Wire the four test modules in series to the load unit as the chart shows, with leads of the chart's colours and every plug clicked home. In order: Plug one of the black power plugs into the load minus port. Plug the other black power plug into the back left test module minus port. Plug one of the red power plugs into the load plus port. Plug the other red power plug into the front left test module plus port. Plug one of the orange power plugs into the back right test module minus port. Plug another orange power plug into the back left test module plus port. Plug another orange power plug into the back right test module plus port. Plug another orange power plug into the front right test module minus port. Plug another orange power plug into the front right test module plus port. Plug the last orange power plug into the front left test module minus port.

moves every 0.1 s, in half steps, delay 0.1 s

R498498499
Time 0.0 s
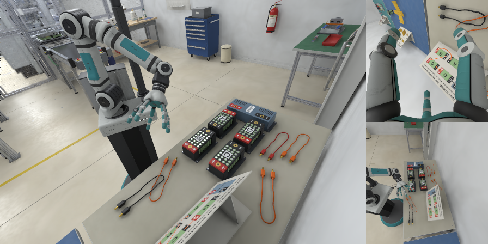C539 R451613388472557423596521480158t500410647i585472647m553573647r447573647l415472647e384523456

R498494501
R498484501e502484499
R498470501e502468499
R498456499e500458500
R496448499e494458502
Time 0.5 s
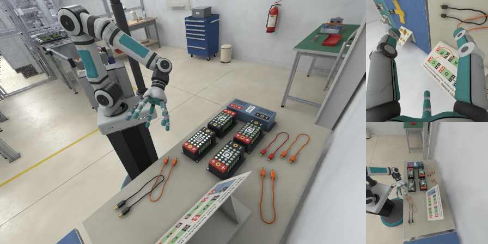C539 R451608388472557423596521480158t500410647i585472647m553573647r447573647l415472647e384520456

R496450499e496458501
R498454501e500458500
R498458501e502458499
R498458501e502458499
R498460499e502458499
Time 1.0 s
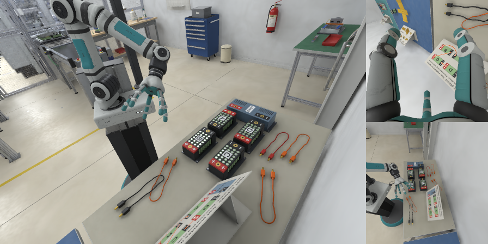C539 R451596388472557423596521480158t500410647i585472647m553573647r447573647l415472647e383509456

R498458499e502458499
R496458499e502458499
R496462501e504458499
R498472501e510460497
Re508476498
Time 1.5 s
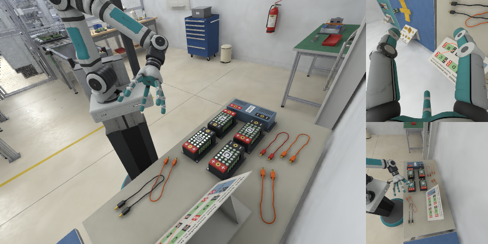C539 R451585388472557423596521480158t500410647i585472647m553573647r447573647l415472647e384497456

R498496499
hold
hold
hold
hold
B500503500
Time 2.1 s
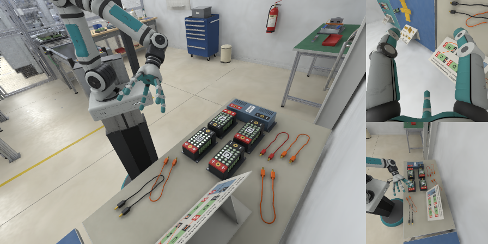C539 R451584388472557423596521480158t500410647i585472647m553573647r447573647l415472647e384495456

B499507500
B498513500
B497519500
B496526500
B495531500
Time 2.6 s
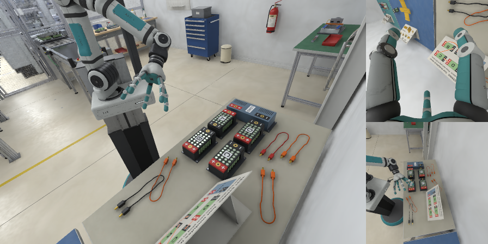C539 R455584390472557423596521480158t500410647i585472647m553573647r447573647l415472647e389495458

B495535500
B495539500
B494543500
B493547500
B492550500
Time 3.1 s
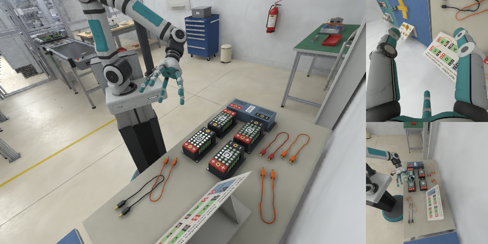C539 R473584400472557423596521480158t500410647i585472647m553573647r447573647l415472647e406495468

B492553500
B492555500
B492556500
B492556500
B492556500
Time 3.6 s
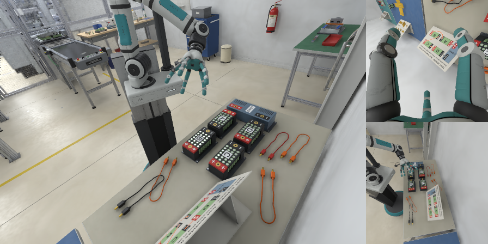C539 R498584415472557423596521480158t500410647i585472647m553573647r447573647l415472647e431495482

B492555500
B492554500
B492552500
B493550500
B493546500
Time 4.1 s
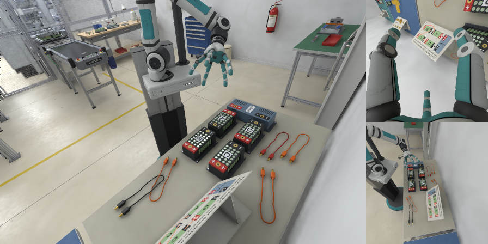C539 R524584429472557423596521480158t500410647i585472647m553573647r447573647l415472647e457495497

B494543500
B494539500
B495534500
B496529500
B497524500
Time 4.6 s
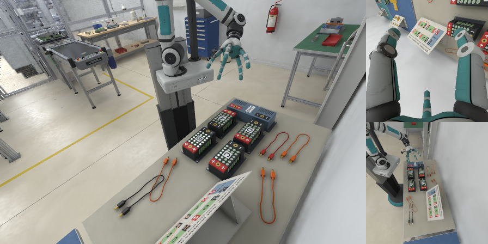C539 R543584440472557423596521480158t500410647i585472647m553573647r447573647l415472647e476495508

B497518500
B498512500
B499507500
hold
hold
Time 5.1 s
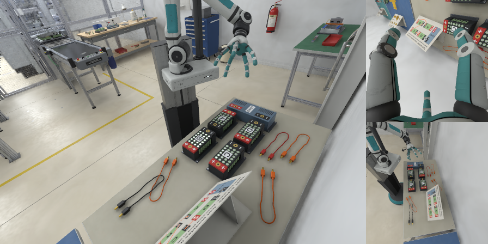C539 R551584445472557423596521480158t500410647i585472647m553573647r447573647l415472647e484495513

hold
Rt500506500m496494501r504494501l507502501
Rt500526506m485479506r515479506l525508506
Rt500539507m485479506r515479506l525508506
Rt500536503m485479503r515479503l525508503
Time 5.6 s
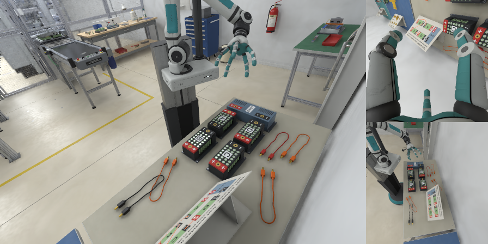C539 R551584445472557423596521480145t500420649i585472647m547565649r453565649l424475649e484495513

Rt500523499m484479500r516479500l525508500
Rt500513497m485479498r515480499l525508498
Rt500511496m487482498r512483499l524508496
Rt500510495m489484498r511485498l523508494
Rm490486498r510485498l523508492
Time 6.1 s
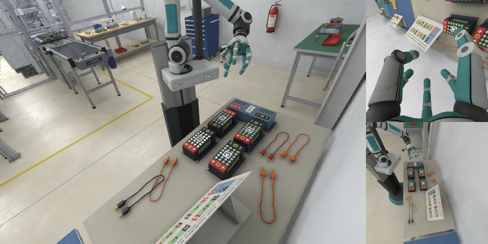C539 R551584445472557423596521480064t500461650i585472647m524532651r476533652l463488651e484495513

Rm490486497r510486497l522507490
Rm492489497r510487496l521507488
Rl519506486
Rl518506485
Rr501498499l516505483
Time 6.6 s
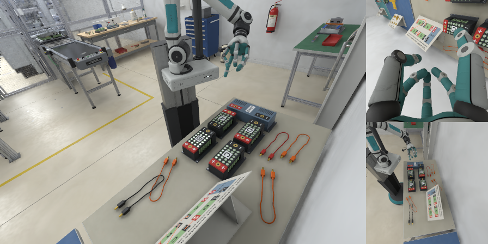C539 R551584445472557423596521480028t500468646i585472647m510514647r490514648l497499635e484495513

R496498499l514505482
Rl513504481
Rl510503482
Rl506502485
Rl502501489
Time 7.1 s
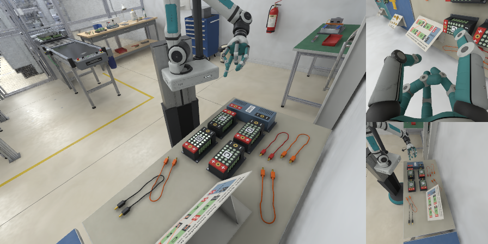C539 R551584445472557423596521480026t500468646i585472647m510513647r492512647l519506608e484495513

Rl500500491
Ri493502501l499500493
Ri475508506
Ri475508506
Ri475508503
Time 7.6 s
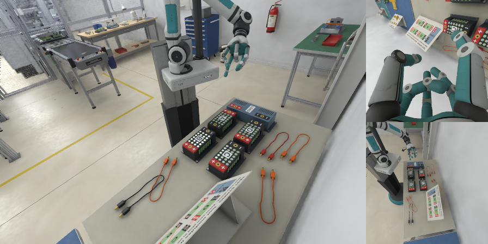C539 R551584445472557423596521480026t500468646i576475649m510513647r492512647l520507594e484495513

Ri475508500
Ri475508498
Ri476508496
Ri477508494
Ri477508492
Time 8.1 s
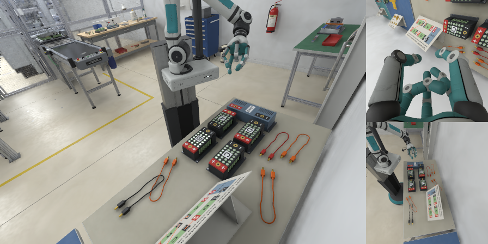C539 R551584445472557423596521480026t500468646i537488651m510513647r492512647l520507593e484495513

Ri478507490
Ri479507488
Ri481506486
Ri482506485
R485504491503508495500i484505483
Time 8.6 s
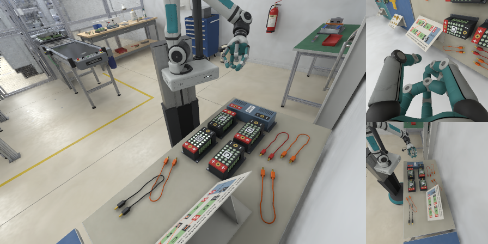C539 R551584445472557423596521480026t500468646i503499635m510513647r492512647l520507593e484495513

R467516478509524485500i486505482
R451528463513540478500i488504482
R440536452515552471500i492503484
R432540447517558469500i494502486l500499502
R431538448514558467500
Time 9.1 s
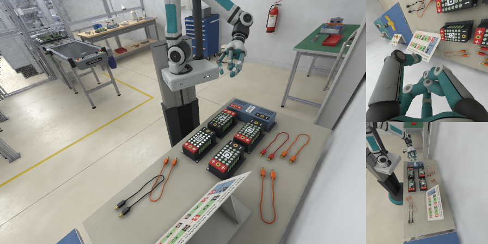C539 R541590438462568437590510457026t500468646i486505615m510513647r492512647l520507590e485495512

R431538450512558466500
R431538450510558466500
R431538450508558467500
R429540450506558467500
R427540451502558468500t500501500
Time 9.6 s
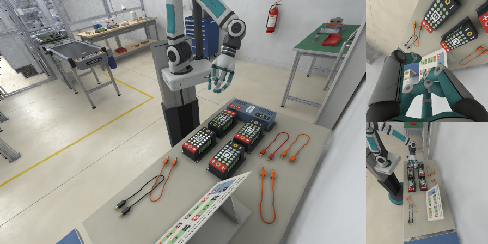C539 R523602425460586468554494416026t500467646i486505613m510513647r491512647l521507589e488495508

R427540451500558469500
R426540453500558467500
R423542452497560466500
R420544449495562466500
R416546450493564465500
